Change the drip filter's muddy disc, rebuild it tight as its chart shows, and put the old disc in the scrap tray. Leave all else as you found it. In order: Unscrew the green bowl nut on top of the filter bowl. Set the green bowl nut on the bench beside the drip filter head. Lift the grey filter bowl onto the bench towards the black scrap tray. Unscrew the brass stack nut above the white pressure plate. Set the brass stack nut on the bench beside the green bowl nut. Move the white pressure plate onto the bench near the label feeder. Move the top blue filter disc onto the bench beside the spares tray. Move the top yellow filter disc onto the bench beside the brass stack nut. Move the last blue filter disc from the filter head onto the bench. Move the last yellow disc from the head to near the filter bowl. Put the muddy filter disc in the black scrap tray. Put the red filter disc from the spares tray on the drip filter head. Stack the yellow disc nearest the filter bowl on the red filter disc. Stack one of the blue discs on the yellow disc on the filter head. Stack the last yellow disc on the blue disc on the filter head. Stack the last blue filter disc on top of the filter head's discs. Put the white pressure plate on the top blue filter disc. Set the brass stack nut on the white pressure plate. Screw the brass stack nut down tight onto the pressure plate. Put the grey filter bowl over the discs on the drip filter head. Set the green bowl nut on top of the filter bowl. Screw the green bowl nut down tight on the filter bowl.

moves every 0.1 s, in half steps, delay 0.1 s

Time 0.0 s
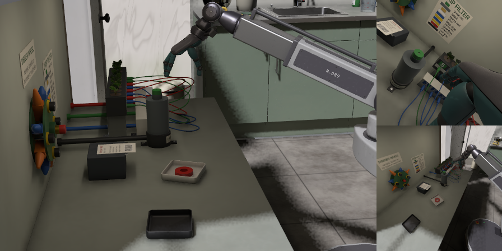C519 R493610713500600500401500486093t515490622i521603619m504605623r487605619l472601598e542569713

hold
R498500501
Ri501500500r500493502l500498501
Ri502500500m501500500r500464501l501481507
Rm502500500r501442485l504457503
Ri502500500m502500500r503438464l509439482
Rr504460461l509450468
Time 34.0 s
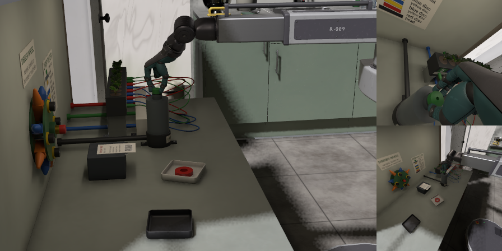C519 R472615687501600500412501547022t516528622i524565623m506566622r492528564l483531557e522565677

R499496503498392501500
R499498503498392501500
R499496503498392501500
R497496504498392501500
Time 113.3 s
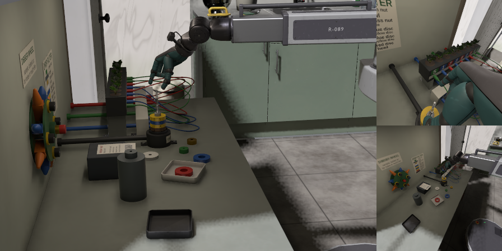C519 R472613687466590473442503581040t515507622i515588622m506536587r491531579l482533570e533566679

R500588500
R501582502
R501566502
R500552500t500499500i500499500
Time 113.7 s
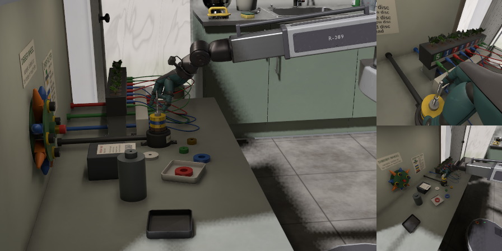C519 R472633687466590473442503581040t515507622i515588622m506536587r491531579l482533570e533585679

R500536500t500503500i500496501
R498524501t500506500i500492501
R498514501t500510500i500491501
Rt500509500i500491500
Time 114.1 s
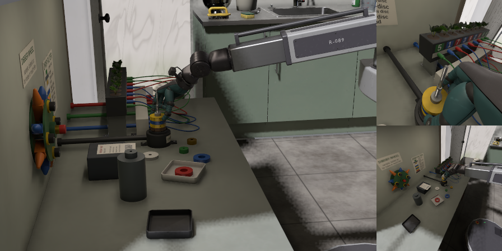C519 R472639687466590473442503582033t515511622i515583623m506536587r491531579l482533570e532590679

R500500500i500493500
Rt501498499i501499500m500500499r500500499
Rt501505498i501492500m500499496r500499496l501499497
Rt501513497i501485499m500498496l501499496
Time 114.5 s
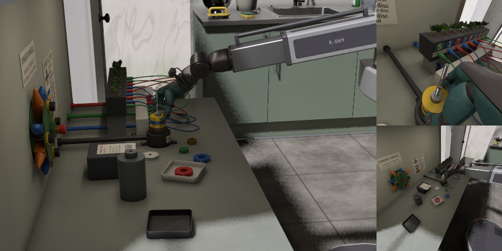C519 R472639687466590473442503582029t515513622i515579623m506536586r491531578l482532570e532590679

Rt501514498m500498496r500499496l502499496
R498488501t501517497i501482498m500498496r500499496l502499496
R498472501t501517497i502482498m500498496r500499496l501500496
R500452500t501518497i502481498m500499496r500499496l501499496
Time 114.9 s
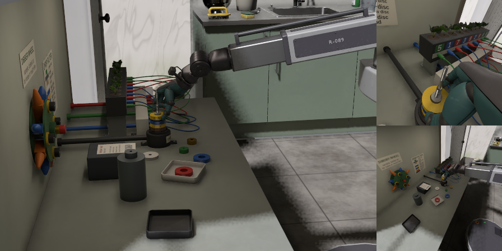C519 R472637687466590473442503582026t515515622i515578623m506534581r491530574l483531565e532589679

R500436500m500499496r500499496l501499496
R498426501i502482498m500499496r500499496l501500496
R498424501m500499496r500499496l500500497
R498426501m500499496r500499496
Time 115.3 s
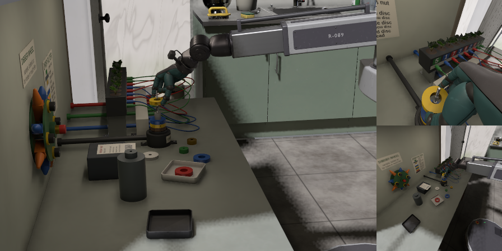C519 R472623687466590473442503582025t515514622i515578623m507532576r492529570l484531560e533578679

R500426500m500499496r500500496l500500498
R507438496500502500500
R517456494500506500500m500500497r500500496
R532486489500510500500
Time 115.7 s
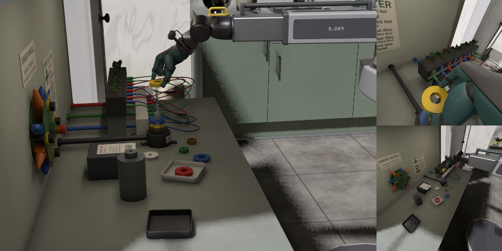C519 R474609687466590474443503582025t515514622i516578623m507531572r492529566l483531557e534565679

R548516483500512500500
R563546478500518500500
R573570475500526500500
R579584475500530500500
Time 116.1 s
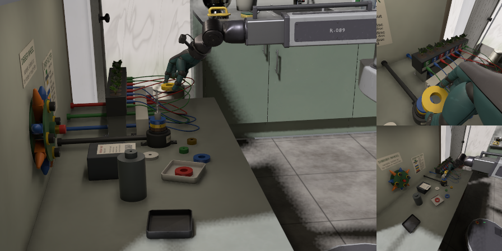C519 R485614683462590478453502588025t515514622i516578623m507532571r492528565l483531556e543567673

R581592474499534498500
R580594472499534498500
R577596471501534497500
R570594475501530497500
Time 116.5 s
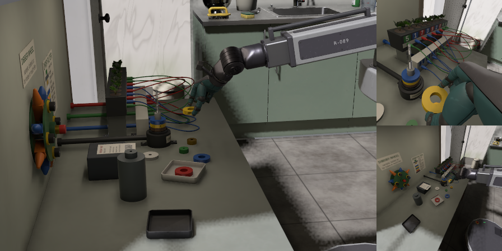C519 R505636677457590489480502598025t515514622i516578623m507532571r492528565l483531556e559587659

R561592479499526498500
R544584485499520498500
R525570492499514498500
R510552497499508498500t502519497m500501499r500501498
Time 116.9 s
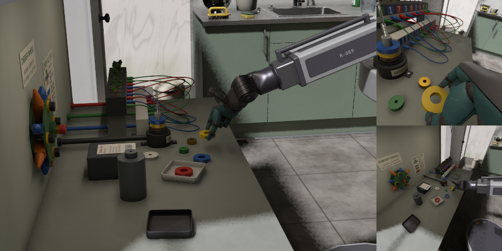C519 R515654674456590496495502600025t515514622i516578623m507532571r492528565l483531556e564602653

R502540499
R500528500
R498518501t502516497i501484498
R498512501t501507499i500494500r500500499
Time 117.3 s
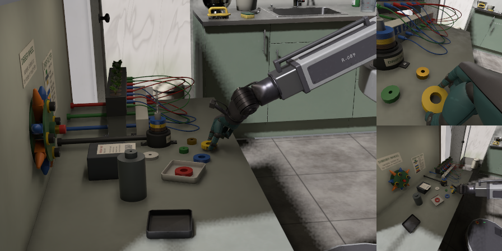C519 R515661673456590496496503600025t515515622i515578623m507532570r492529565l483531556e564607652

R498508501t500499500i500501500r500499500l500500501
Rr500499500l500500501
Rt499499500r499500500l501500500
Rt499498500i500501500r500501500l500500499
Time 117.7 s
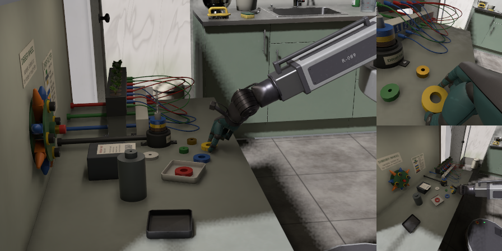C519 R516661673456590496496503600027t516513622i516580623m507533570r492528565l483531556e564608652

Rt499497500i500502500
Rt499493500i500507500m500500504r500500502l500500502
Rt499492500i500509499m500502509r500500503l500500509
R498496501t498492500i499510499r500499506l500500507
R498482501t498493499i500505499m500502509r499502508l499501510
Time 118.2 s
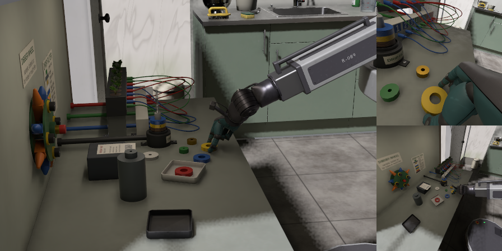C519 R516661674456590496496503600037t516508622i516587623m507533575r492529568l483530560e564608652

R495462503t499499500i499500500m500502508
R487444504t500502500i500498500m500502507r499502505
R473428509m500502505
R453414514500498500500r500501502l500501502
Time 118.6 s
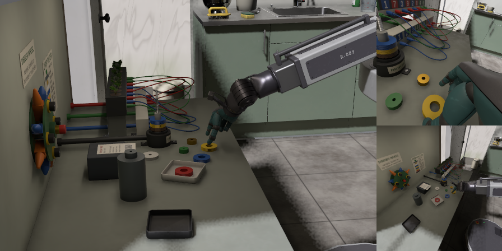C519 R514652674457590496496503600042t514505622i515588622m507536585r491531576l482531568e563601653

R436406520500494500500t501501500l500501502
R427404525500488500500l500501502
R422402527501482502500
R420404528501474502500l500500502
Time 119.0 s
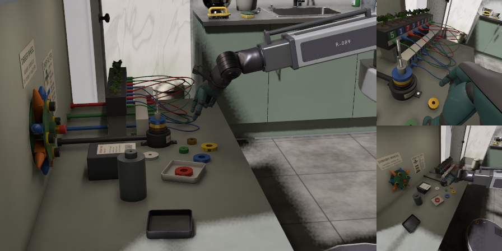C519 R500631678458590493490503599040t515507622i515588622m507537586r491531578l482532569e553585657

R418406529501466502500
R419410531501458502500
R425424528501458502500
R432444525499462503500
